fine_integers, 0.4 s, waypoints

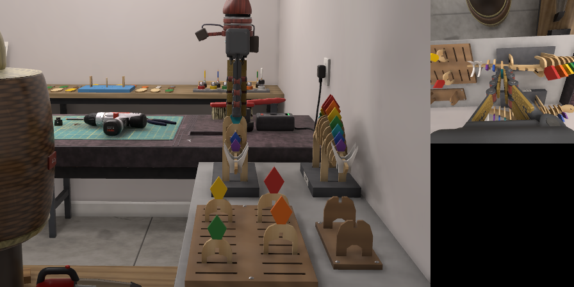R 598 119 184, 0 0 -100, 3 100 0, 5. Camera 527 -1311 382, 2 98 -19, 100 -2 0
59773,11917,18439,-479,-31365,21,479

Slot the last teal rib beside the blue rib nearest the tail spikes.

59533,11828,17997,-487,-31406,7,0
